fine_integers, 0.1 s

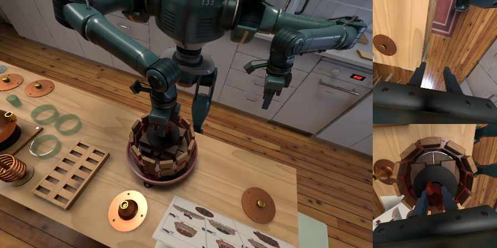R 485 8 192, 1 0 -100, -100 1 -1, 31. L 308 336 240, 3 19 -98, -99 16 0, 42. Base. Camera 796 91 653, -60 -2 -80, -18 98 11
48500,849,19249,-22052,22343,-84,3064,30813,33644,24007,-19300,22799,1930,4237,0,0,0

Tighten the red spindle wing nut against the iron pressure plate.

48404,822,19249,-17815,25802,24,0,30784,33634,24023,-19299,22797,1926,4237,-1,-11,3
